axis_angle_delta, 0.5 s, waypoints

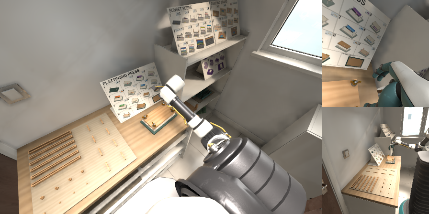R 487 -486 168, 5 -9 -100, 83 -55 9, 61, tips 15 9 125, 24 85 126, 6 85 125, -10 40 66, -21 39 59. Base. Head -40 46. Camera 55 -57 707, 53 -44 -72, -64 -77 0

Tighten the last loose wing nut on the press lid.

done
